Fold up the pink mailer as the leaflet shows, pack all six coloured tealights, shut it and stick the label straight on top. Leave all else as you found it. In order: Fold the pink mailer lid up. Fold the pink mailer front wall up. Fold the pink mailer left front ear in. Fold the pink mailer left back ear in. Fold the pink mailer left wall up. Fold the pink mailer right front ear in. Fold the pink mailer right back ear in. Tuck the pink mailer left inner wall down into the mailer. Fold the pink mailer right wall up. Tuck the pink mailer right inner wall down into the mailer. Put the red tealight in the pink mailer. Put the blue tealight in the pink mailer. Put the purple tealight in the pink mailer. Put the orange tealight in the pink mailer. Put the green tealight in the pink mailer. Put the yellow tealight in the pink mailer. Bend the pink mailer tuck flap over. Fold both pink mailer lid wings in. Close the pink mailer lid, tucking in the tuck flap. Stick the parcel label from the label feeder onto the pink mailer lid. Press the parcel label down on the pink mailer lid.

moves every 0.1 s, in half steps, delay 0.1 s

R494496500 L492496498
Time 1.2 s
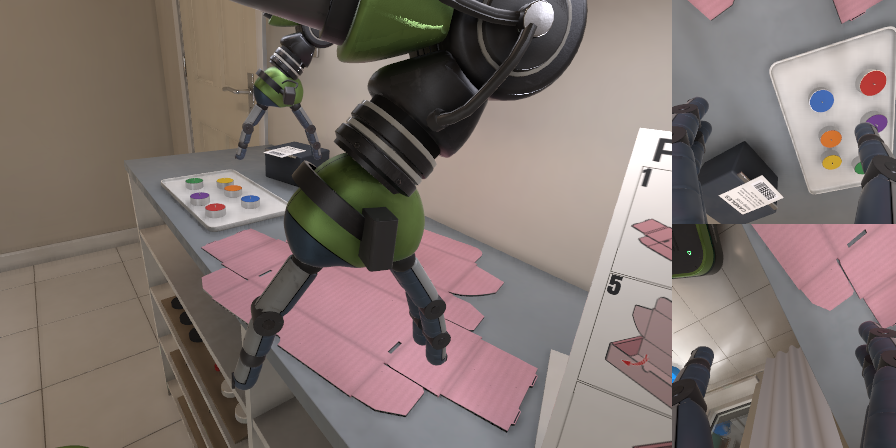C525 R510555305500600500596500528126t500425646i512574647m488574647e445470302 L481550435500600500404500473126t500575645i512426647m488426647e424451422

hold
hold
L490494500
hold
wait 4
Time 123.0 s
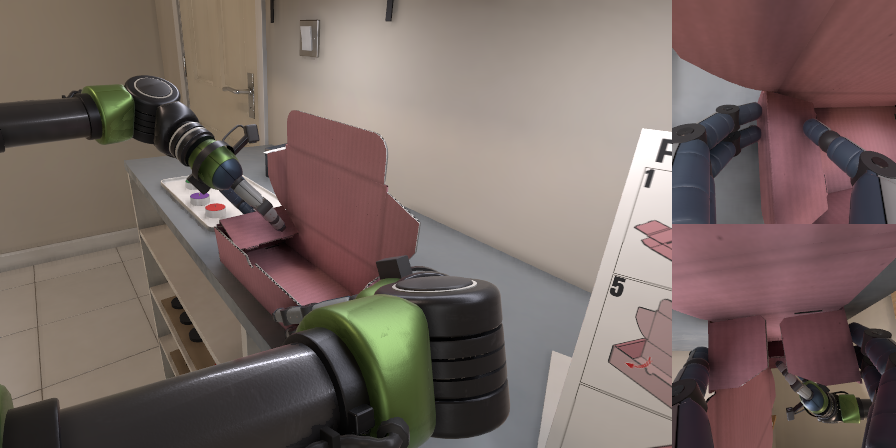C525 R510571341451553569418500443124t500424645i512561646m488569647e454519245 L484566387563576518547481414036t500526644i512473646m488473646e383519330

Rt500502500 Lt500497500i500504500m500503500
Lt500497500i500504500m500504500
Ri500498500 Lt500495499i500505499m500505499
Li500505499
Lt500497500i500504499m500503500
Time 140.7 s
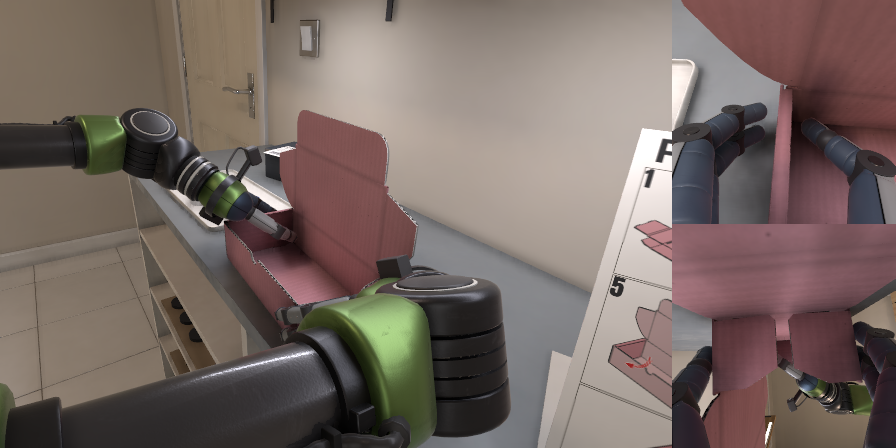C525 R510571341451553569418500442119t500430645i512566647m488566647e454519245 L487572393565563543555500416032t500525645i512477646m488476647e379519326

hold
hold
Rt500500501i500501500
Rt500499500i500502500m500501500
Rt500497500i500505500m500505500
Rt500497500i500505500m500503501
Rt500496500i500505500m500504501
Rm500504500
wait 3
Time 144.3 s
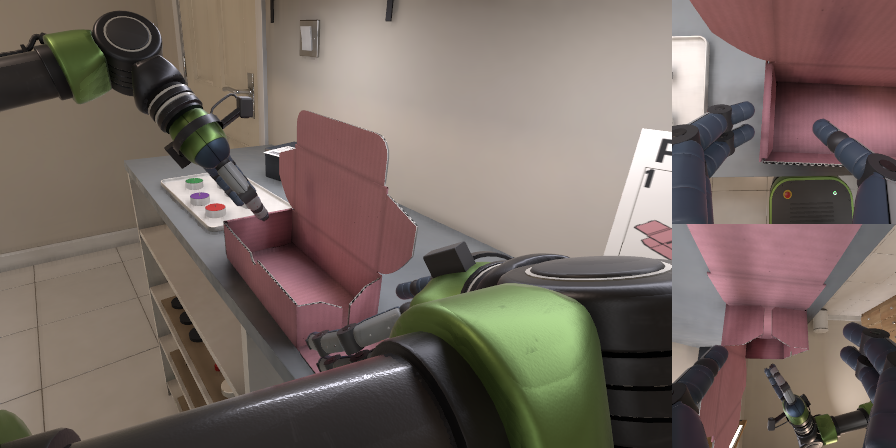C525 R517561323448562559431510428100t500441645i512559647m488558647e455519244 L478555380545584530551504414052t500535645i512466646m488466647e376519325

R494500498496464472500t500512498i500489499m500489498 L514494465500508513500
R494500498496464472500t500512493i500489495m500488494 L515494464500508513500
R492500497496466472500t500513487i500488489m500487488 L516496467499506512500
R494500495496466472500t500512486i500487485m500487486 L517504475500506510500
R494500495497466470500t500504498i500498500m500499500 L519516485498504509500
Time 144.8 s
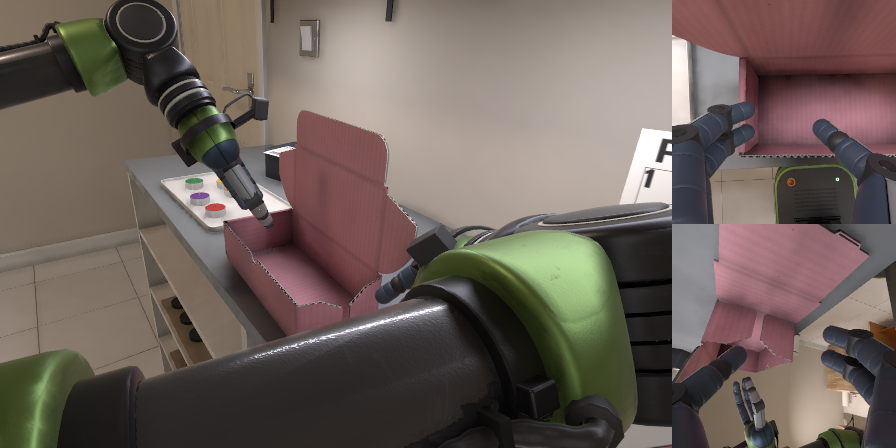C525 R516562323449573545453520414061t500461639i512540642m488538641e458519246 L481555374539588528546508412052t500535645i512466646m488466647e379519328

R492500497499464472500t500510497i500493498m500494498 L520524493
R492500497498464473500t500500499i500500499m500501499 L521530499499502504500
R492500497496464472500t500509495i500491495m500492495 L522534501499502504500
R492502497496466472500t500514492i500488494m500489495 L522534501500504503500
R491502498496464472500t500498498i500501496m500501497 L522534501500504503500
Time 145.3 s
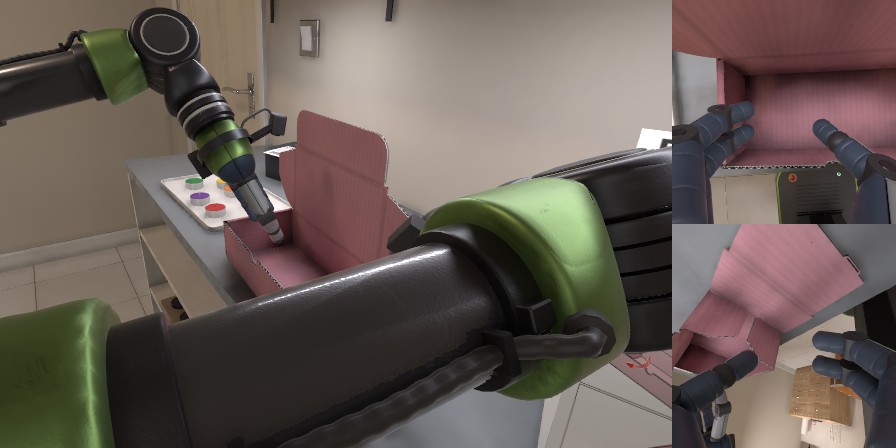C525 R515562322455584532479525405043t500470631i512531634m488531634e460518247 L485559372535590527544510411052t500535645i512466646m488466647e383519330

R492500497496466472500i500504497m500504498 L520534500500504503500
R492500497496464472500i500506499 L522534501500502503500
R492502497496466472500 L523534500499502504500
R499506494496464472500 L522532501
R508510493497464470500 L520530500500502503500
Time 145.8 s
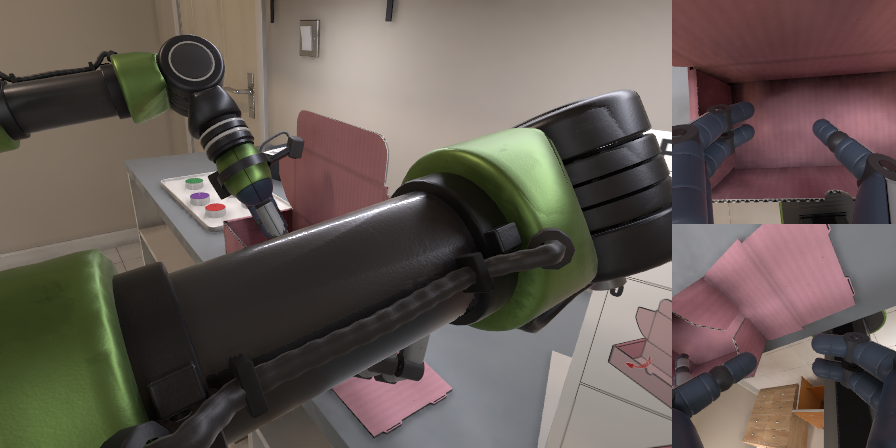C525 R514563321466592520507523403044t500469629i512530630m488530630e460518248 L490566372534590526542511410052t500535645i512466646m488466647e387519333

R521518489496464472500 L513526500
R531524489496466472500 L506522499
R538530486496466472500 L501518498
R539532485496466472500 L500514500
R539532485498466473500 L498514499
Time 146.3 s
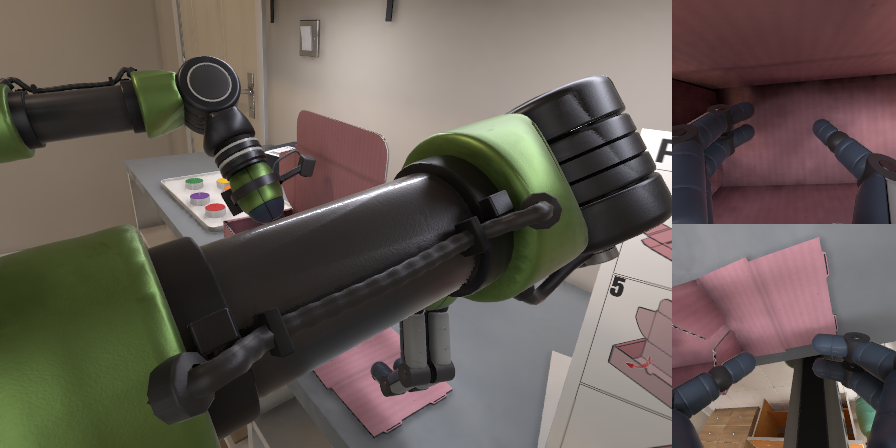C525 R519567319481598511534517408045t500468629i512530630m488531630e462518250 L492572372533591526541512409052t500535645i512466646m488466647e390519334

R538532486498468473500 L498514499
R527534491497476480500 L498516499
R515538494 L498514499
R505540496499494494500 L497518500
R501540498 L497522500t500502501
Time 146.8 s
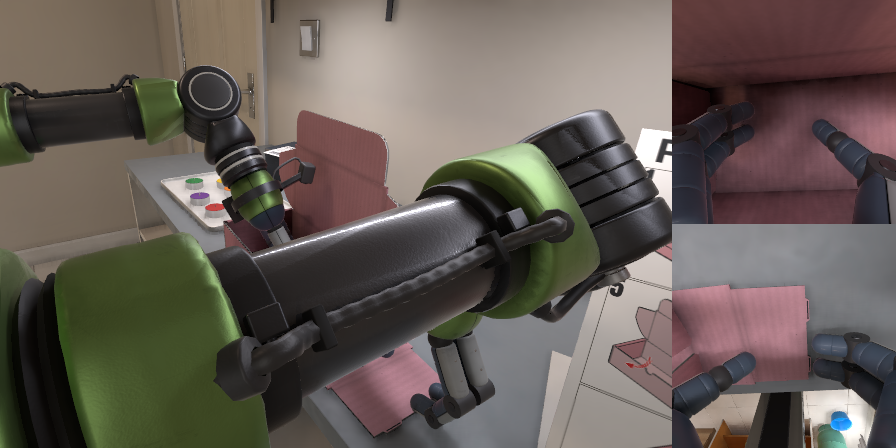C525 R526574317495600507554509416045t500468629i512530630m488531630e465517252 L493574372533591526541511409051t500534645i512466646m488466647e390519334

R500530500
Lt500503502
Lt500504502
Lt500505502
hold
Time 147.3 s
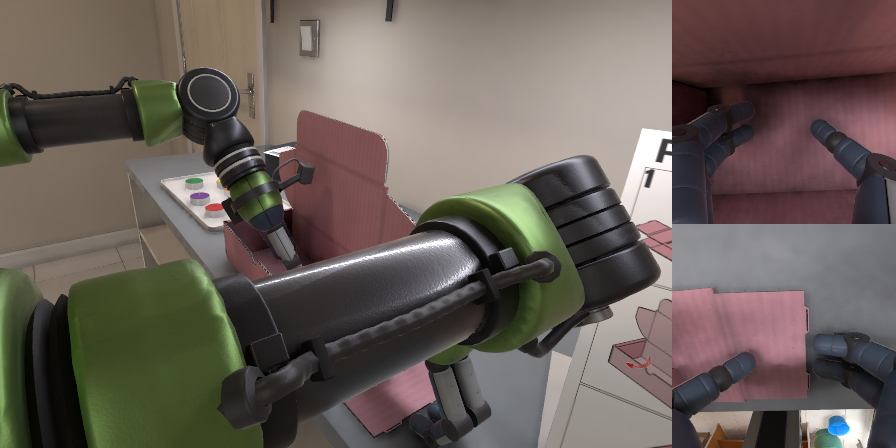C525 R526579316496600507554508417045t500468629i512530630m488530630e466517252 L493574372534591525540509409050t500533645i512466646m488466647e390519334

Rm500500501 Lt500506502
Ri500501501
R494500508 Lt500507502
R489500514
R487502520 Lt500508503
R487502520
R491502516 Lt500509503
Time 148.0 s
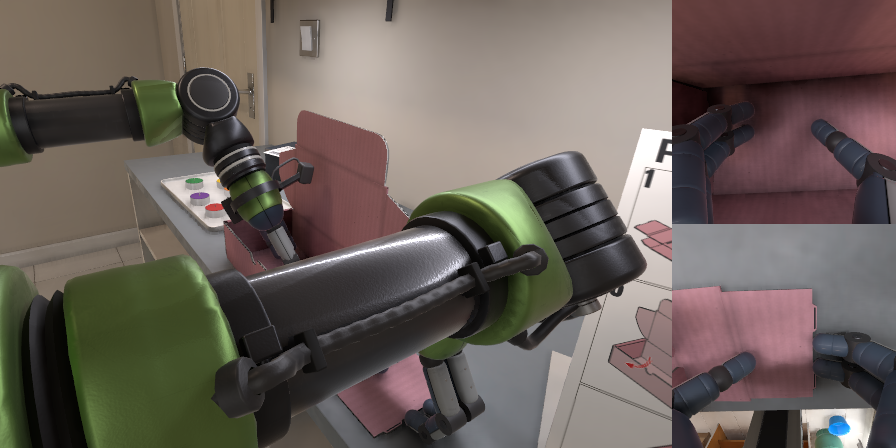C525 R525579318496600507554508417045t500468629i512531631m488531631e465517252 L493574372535591524540509409051t500533645i512466646m488466647e390519334

Ri500498500 Lt500509502
R496500509i500496499m500495500
R496496509i500494499 Lt500510501
R494492511i500493499m500493499 Lt500511501
R494490511m500492499
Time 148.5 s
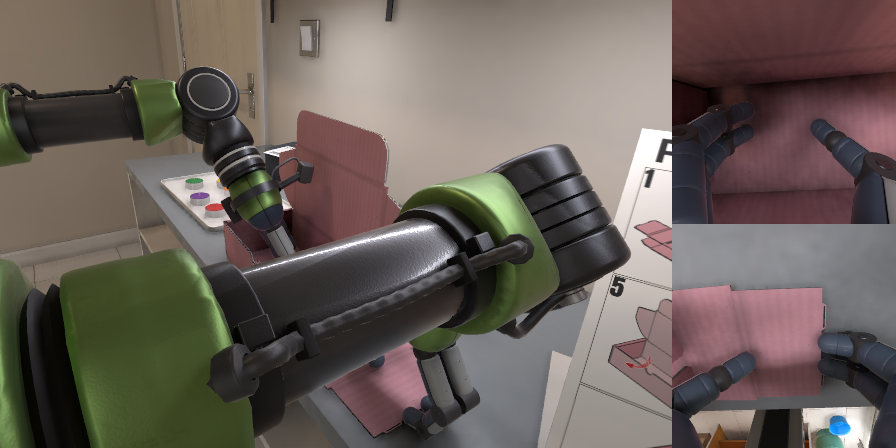C525 R524579319496600507554508416049t500468629i512535631m488535632e465517253 L493574372535591524540509409050t500533646i512466646m488466647e390519334

R493484512i500491498m500491498 Lt500512502
R491478516i500490497m500490497 Lt500512502
R488474519i500489497m500488497
R487472520i500487496 Lt500513502
R485472523i500486496m500486496 Lt500514502
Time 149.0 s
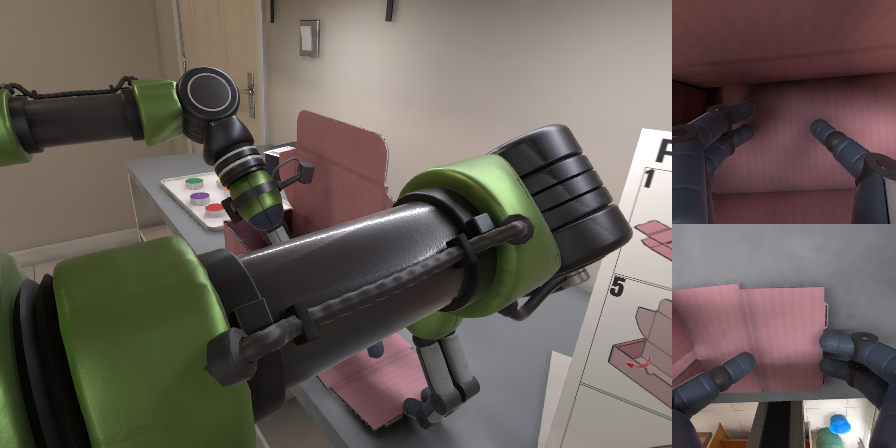C525 R524576320496600507554508416051t500468629i512536632m488536632e465517253 L493574372534591525540509409050t500533645i512466646m488466647e390519334

R483472525i500485496m500485496 L497522500t500515502
R483476529498500499500i500484495m500484495 Lt500516501
R480478533495500496500i500484495m500484495 Lt500518501
R478484536488500493500i500484495m500483495
R476488537483500489500i500485496 Lt500519501
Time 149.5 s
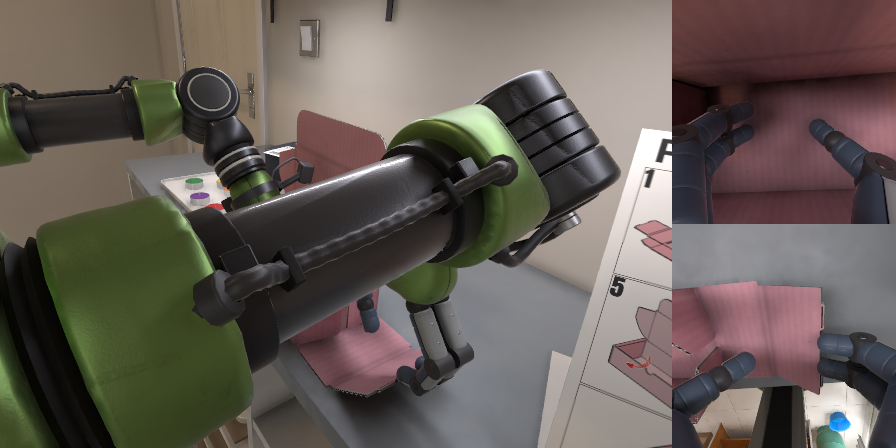C525 R522569323498600505554506416048t500468629i512533630m488533630e464517253 L493574372534590525541510409049t500532645i512466646m488466647e391519334

R482480527488498493500i500489499m500488499 Lt500519501
R493472512497498500500i500495502m500494502 Lt500519501
R510474487506500505500i500500503m500500503 Lt500518501
R523484467511500509500i500507503m500507503
R528500454514500508500i500510503m500510503 Lt500517502
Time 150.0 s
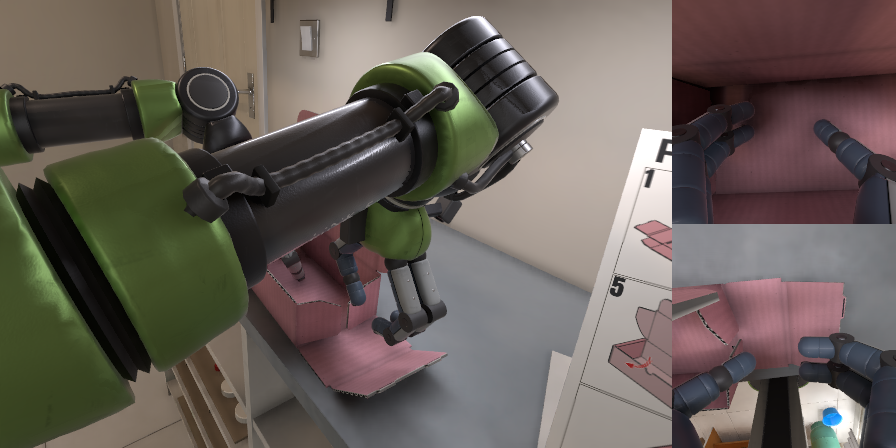C525 R519564327501600499555499416034t500468629i512519628m488519628e465517256 L492574374535591525541509409053t500536645i512466646m488466647e390519334

R531512450514500508500i500509502m500509502
R530528455517500511500i500506501m500506501 Lt500516502
R525538461519500512500 Lt500514501
R517532475 Lt500511501
R508520486508500506500 Lt500509501
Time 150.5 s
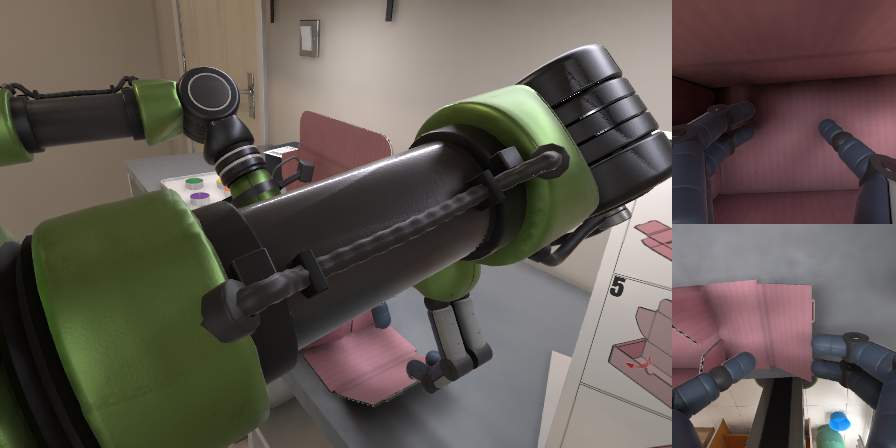C525 R525567318494599510554511417044t500468629i512530630m488529630e465517252 L493574373535590524541509409059t500541646i512466646m488466647e391519334

Lt500506501
Lt500505501
Lt500503500
Lt500502500
Lt500500501
Lt500499501
R502500501 Lt500498501
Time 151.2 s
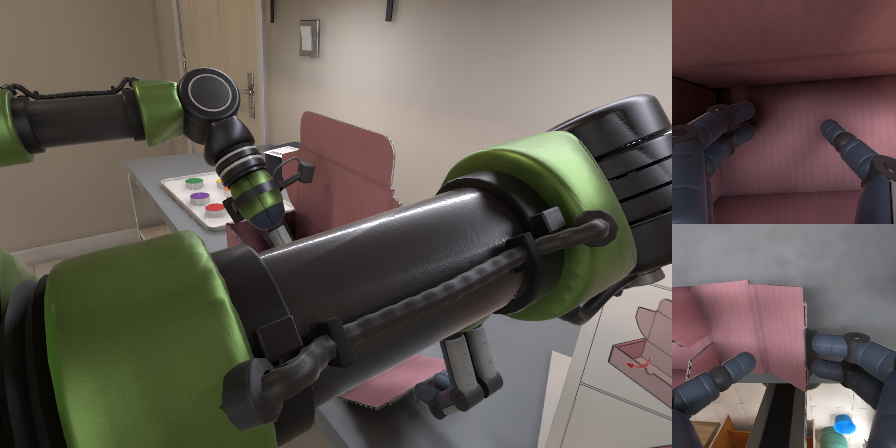C525 R526569317491599513554516417045t500468629i512530630m488530630e466517251 L493574372535591524541508409059t500542646i512466646m488466647e391519334

Lt500497501
Lt500496501
Lt500496500
Lt500495500
R499500502 Lt500494500
Lt500494500
Lt500493501
R500508500502500501500 Lt500492501
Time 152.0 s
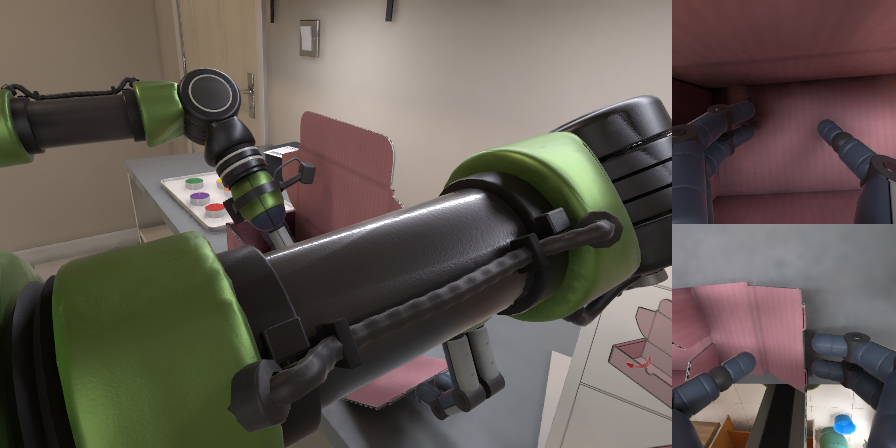C525 R526570317491599513554516417045t500468629i512530630m488530630e466517252 L493574372535591524541508409057t500539645i512466646m488466647e391519334

R502522497505500504500
R506534492511500506500 Lt500491500
R509542492512500507500
R508536493512500507500 Lt500490500
R504524495 Lt500490500
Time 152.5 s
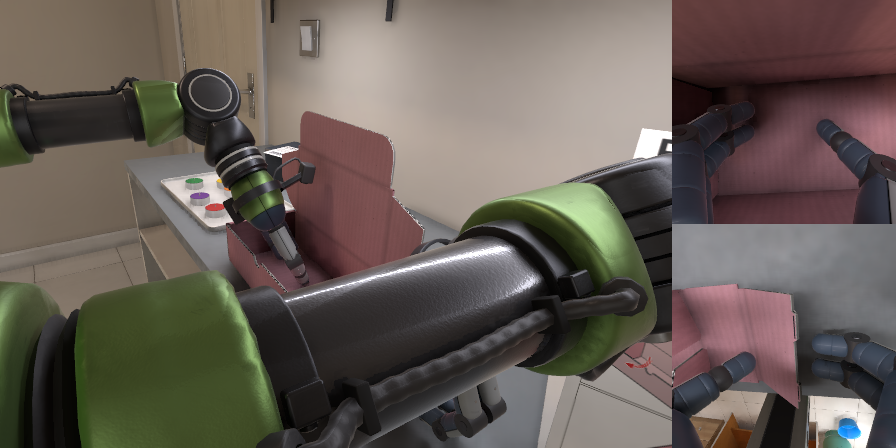C525 R527575316488598518553522418045t500468629i512530630m488530630e467517251 L493574372535591524541508409056t500539646i512466646m488466647e391519334

Lt500489500
Lt500489499
Lt500489499
hold
R499500502
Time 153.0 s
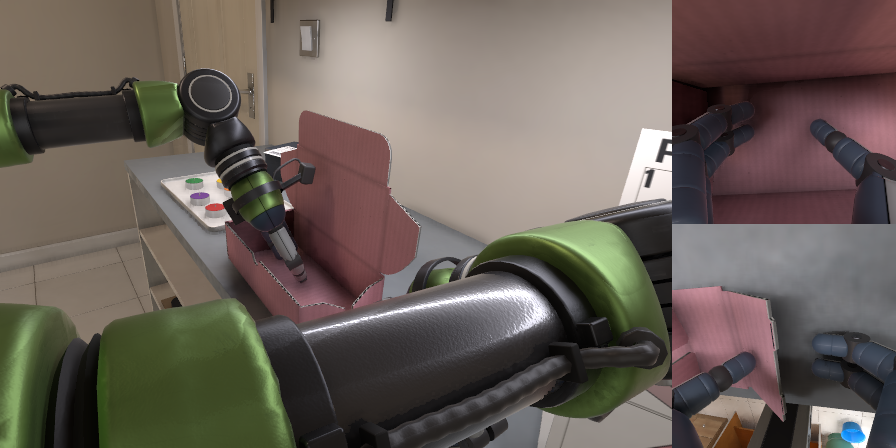C525 R528577315487597521553524419045t500468629i512530630m488530630e468517251 L493574372535591524541508409049t500532645i512466646m488465647e391519334

R499500502 Lt500497501
Lt500499501
R498498503500500497500t500505500i500495500m500495500 Lt500501502
R494496508500500493500 Lt500502502
R490496513503500490500t500505500i500495500 Lt500503502
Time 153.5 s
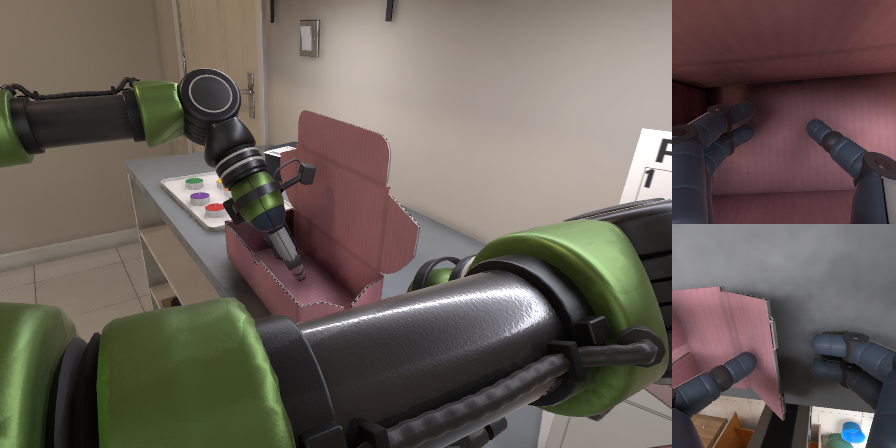C525 R528577315487597521553524419040t500471629i512528630m488528630e468517251 L493574372535591525541509409047t500529644i512466646m488465647e391519334

R488494516505500486500t500505500i500495500m500495500 Lt500505502
R489494517505500486500t500505500i500495500m500495500 Lt500505502
R491494516504500485500t500505500i500495500 Lt500506502
R491496516504502485500t500505500i500495500m500495500 Lt500507502
R491494516505502484500t500505500i500495500m500495500 Lt500508502
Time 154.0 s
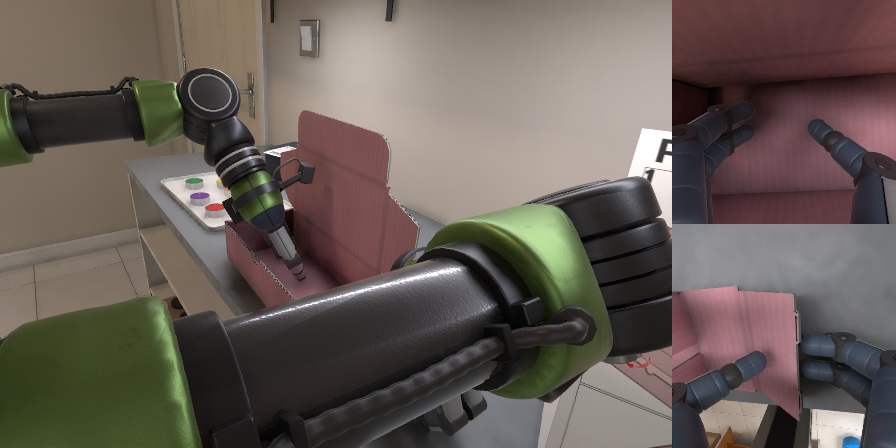C525 R526576318496597523555521419026t500478629i512521630m488521630e463518250 L493574372535590525541509409048t500531645i512466646m488465647e390519334

R488496516507500485500t500505500i500495500 Lt500509502
R488494516507500485500t500505500i500495500m500495500 Lt500509502
R491494516505500486500t500505500i500495500m500495500 Lt500510502
R491494516505500486500t500505500i500495500 Lt500511502
R492496514504500488500t500505500i500501500m500495500
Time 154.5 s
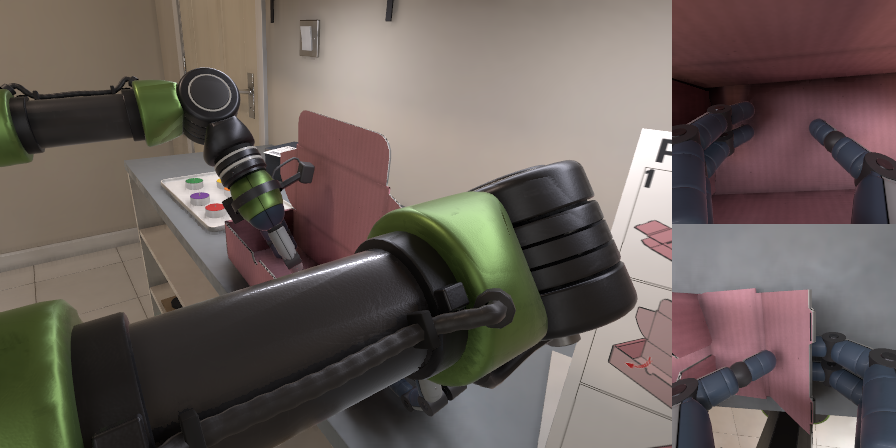C525 R524575321506596527557519420012t500486629i512515631m488514630e458519247 L493574373535590525541509409049t500532645i512466646m488465647e390519334

Rt500505500m500495500 Lt500512502
Rt500505500 Lt500513502
Rt500505500m500501500
Rt500501499i500498499m500499499 Lt500514502
Rt500504496i500494497m500495497
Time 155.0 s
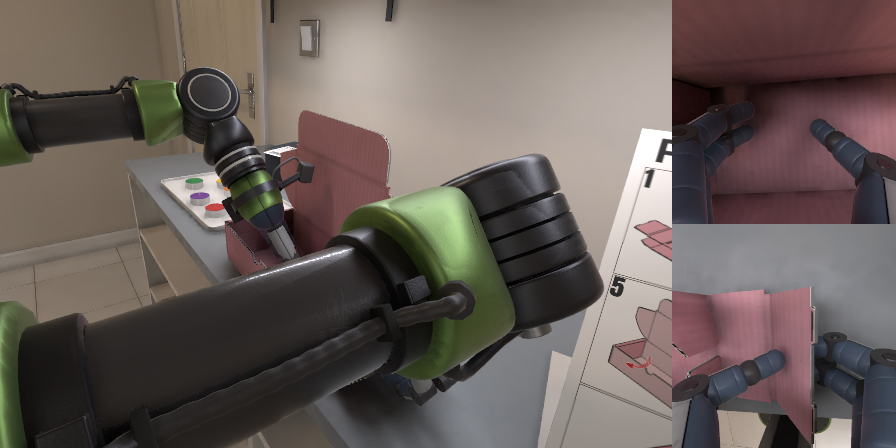C525 R523574323510595528558517420004t500493629i512516631m488511631e456519246 L493574373535590525541509409050t500533645i512466646m488465647e390519334

Rt500508493i500490496m500490495 Lt500514501
Rt500511491i500490495m500489494 Lt500515501
Rm500491495
Rt500513491i500491496m500490495 Lt500515501
hold
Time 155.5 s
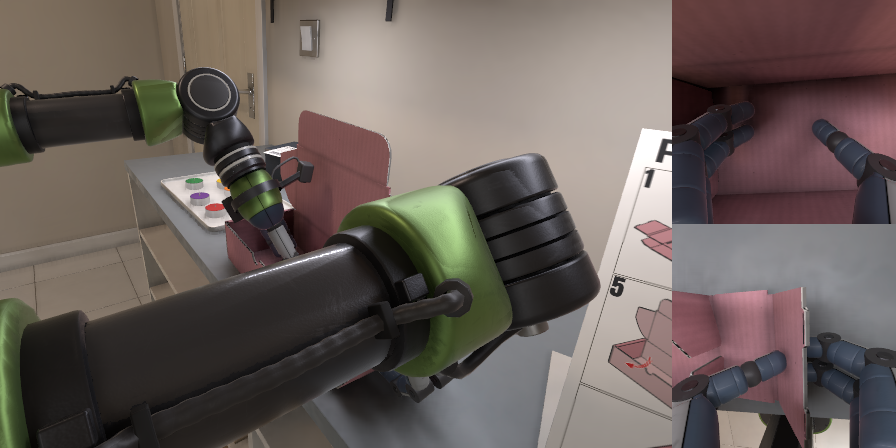C525 R523574323510595528558518420000t500494627i512511629m488508629e456519246 L493574373535590525541509409052t500534645i512466646m488465647e390519334

Rt500513491m500490495 Lt500515502
hold
R501500498497500498500
R497498508489504491500
R489492517478508483500
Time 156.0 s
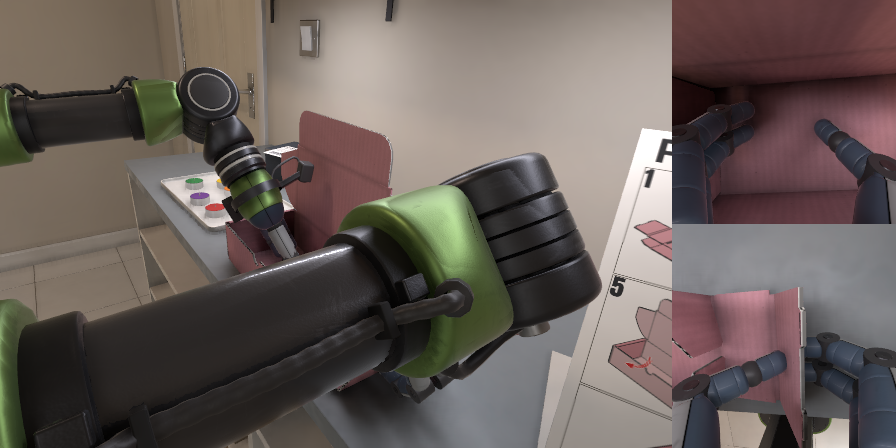C525 R523574323511596528557517420000t500495627i512511629m488508629e456519246 L493574373535590525541509409054t500537646i512466646m488465647e391519334

R486484525474510478500i500491496m500489494
R485478526475510473500 Lt500512501
R486470525482508474500
R487464523488508473500
R486460525493506477500m500486493
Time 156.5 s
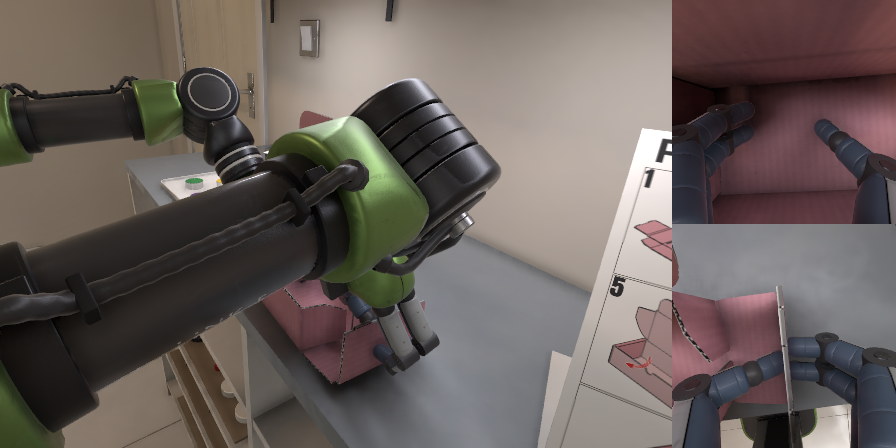C525 R522571326527596512554495416000t500495627i512510629m488510629e454519246 L493574373535590525541509409054t500537646i512466646m488465647e391519334

R485462526499506479500 Lt500512501
R483464529502504481500 Lt500511501
R481466531503504480500
R480470533502504481500
R479474534503504482500
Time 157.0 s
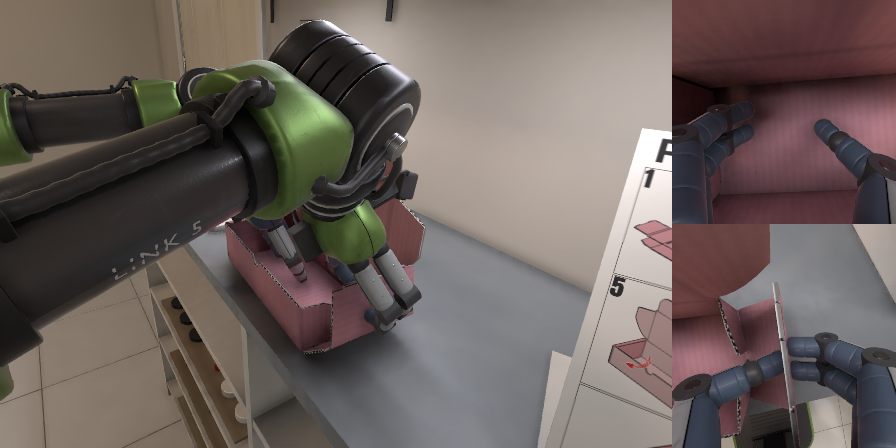C525 R519563330541591509550486414000t500495627i512510629m488510629e451519244 L493574373535590525541509409054t500536646i512466646m488465647e391519334

R478480536503504482500
R476484537506504482500 Lt500510501
R475488539506504482500
R476490537507504485500
R484494528504502488500 Lt500509501
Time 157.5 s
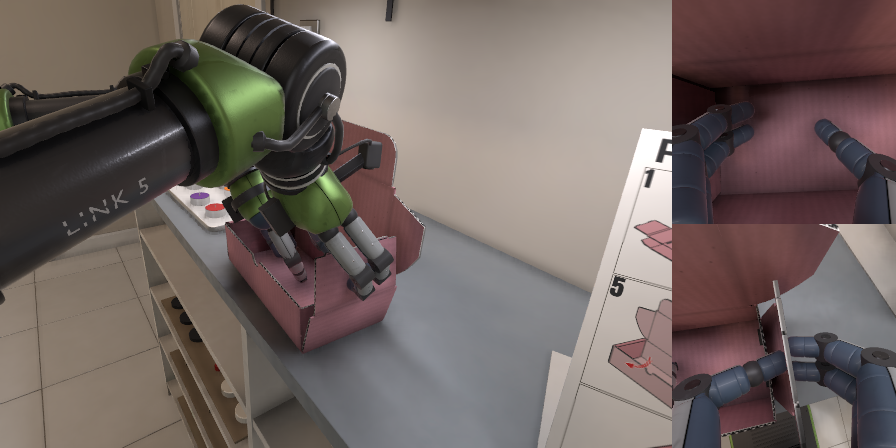C525 R515558337551585510546482413000t500495627i512509629m488510629e450519244 L493574373535590525541509409054t500537646i512466646m488465647e391519334

hold
hold
R500500500503500500500 Lt500508501
R512504484504498508500
R524510465505494519500
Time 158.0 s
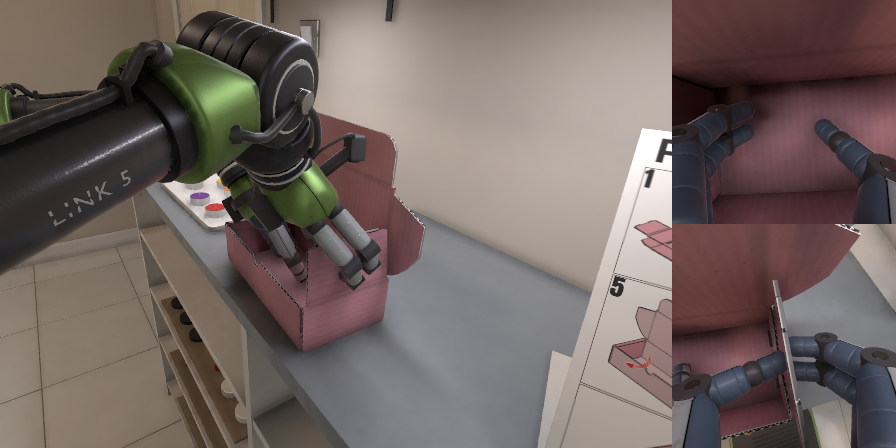C525 R513558340554584510545482413000t500495627i512509630m488510629e450519244 L493574373535590525541509409054t500537646i512466646m488465647e390519334

R531516453512488527500 Lt500508501
R533522450516484532500t500511493i500492495
R531528453522482534500 Lt500507501
R528528456523482533500
R520522470519488525500
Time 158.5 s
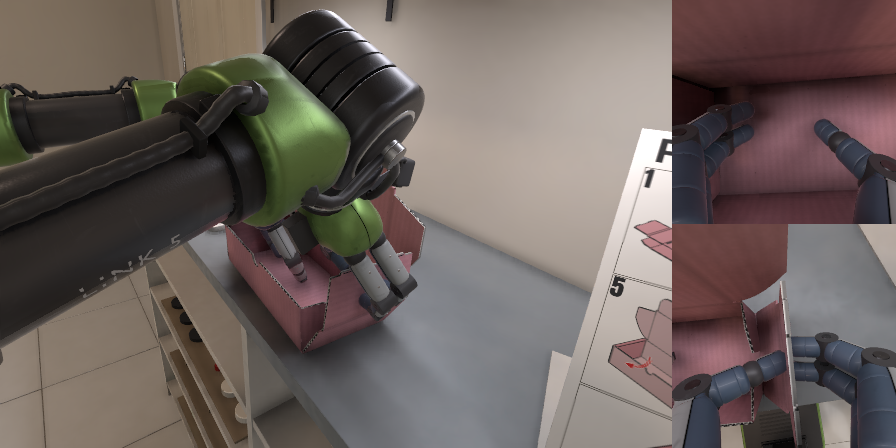C525 R519561331536591522554499416000t500495627i512510629m488509629e449519242 L493574373535590525541509409054t500536645i512466646m488465647e391519334

hold
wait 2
Lt500507502
hold
Rt500509494i500493496m500490494
Rt500503498i500497499m500496498
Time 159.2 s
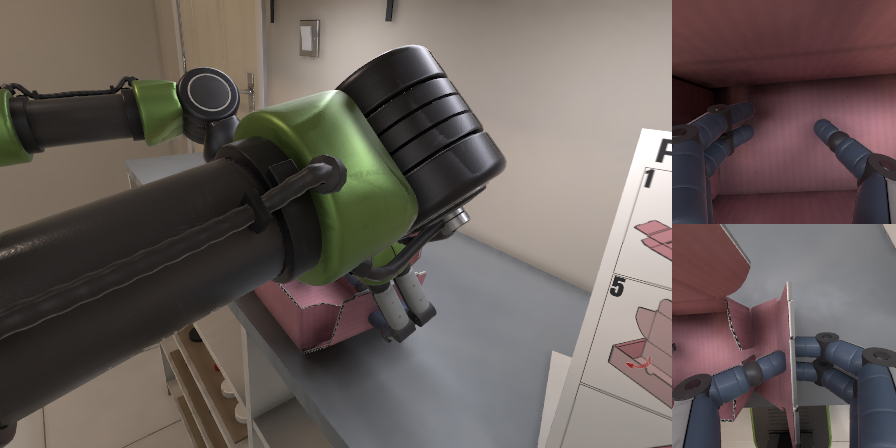C525 R520563328528591529557509419000t500495627i512510629m488508630e450519242 L493574373535590525541509409053t500536646i512466646m488465647e391519334

Rt500499500i500501500m500501500
Rt500498500i500502500m500502500
Rt500497500i500503500m500503500 Lt500507501
Rt500496500i500504500m500504500
Rt500484501i500512501m500513500
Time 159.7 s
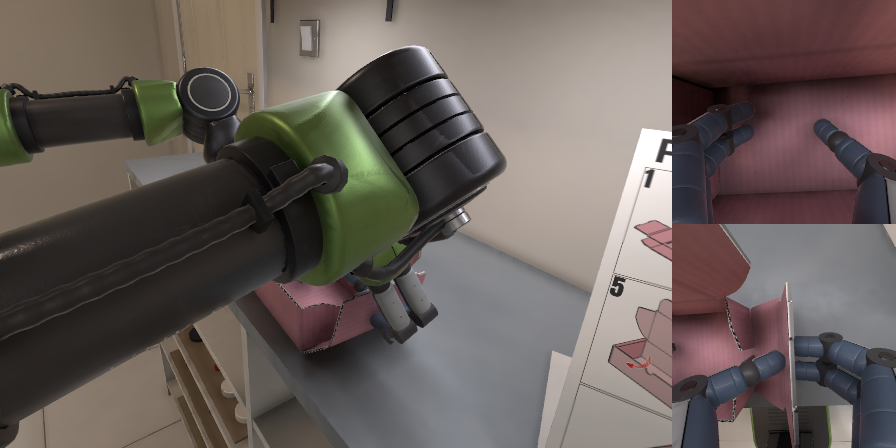C525 R520563329528592529557509419003t500492628i512513629m488511630e450519242 L493574373535590525541509409053t500536646i512466646m488465647e391519334

Rt500478501i500520503m500519500
Rt500481501i500515500 Lt500506501
Ri500508500
Rm500504500
hold
